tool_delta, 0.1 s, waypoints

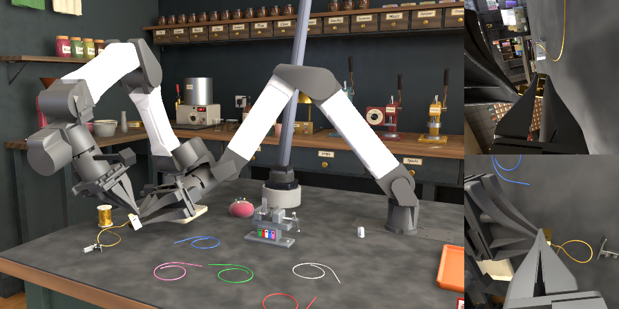R -191 251 771, 42 90 14, -46 34 -82, 0. L -200 286 800, -61 30 -73, 40 92 5, 10. Camera 1179, 0 18 98, 100 0 0

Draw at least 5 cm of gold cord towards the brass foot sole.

R505502498501501501500 L500499500500500500490
